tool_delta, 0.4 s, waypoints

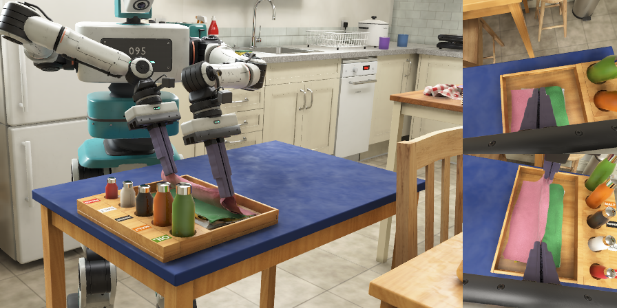R -135 401 1315, 34 87 -36, -73 0 -68, 2. L 3 401 1167, 27 92 -29, -73 0 -69, 1. Base. Camera 480, 1 26 97, 100 -3 0

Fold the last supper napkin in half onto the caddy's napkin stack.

R492527513499500501498 L494527514500500500499 B500500500
